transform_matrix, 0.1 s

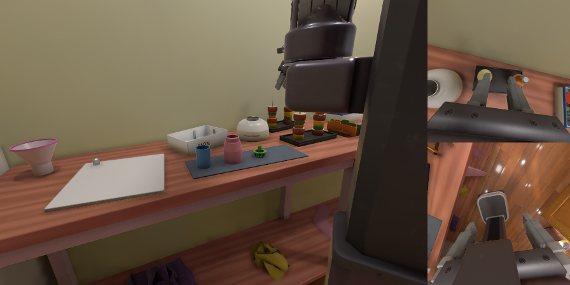R 327 -125 1107, 0 0 -100, 0 -100 0, 94. L 580 367 1071, 33 44 -83, 81 -58 1, 35. Base. Camera -460 147 1141, 82 48 -31, 49 -87 -5
right matrix: 1.000 0.000 -0.002 0.327 0.000 -1.000 -0.001 -0.125 -0.002 0.001 -1.000 1.107; gripper: 0.094
left matrix: 0.476 0.815 0.331 0.580 0.683 -0.579 0.445 0.367 0.554 0.014 -0.832 1.071; gripper: 0.035
base: 0.000 0.000 0.000

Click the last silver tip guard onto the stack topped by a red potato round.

right matrix: 1.000 0.000 -0.001 0.327 0.000 -1.000 -0.001 -0.124 -0.001 0.001 -1.000 1.107
left matrix: 0.418 0.864 0.281 0.534 0.722 -0.503 0.475 0.398 0.552 0.004 -0.834 1.065
